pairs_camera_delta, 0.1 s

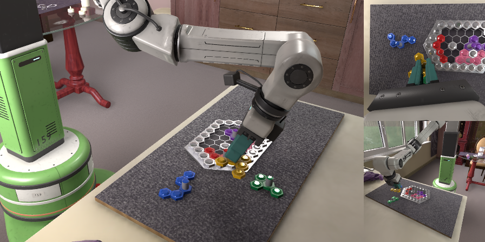R 109 63 756, -39 69 60, 37 -48 79, 13. Base. Camera 524, 0 -86 -52

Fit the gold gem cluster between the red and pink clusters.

position x=+3 y=-8 z=+11 rotation rx=-0.1 ry=+7.7 rz=+4.6 grip=-13 | base forward=+0 left=+0 turn_left=+0.0
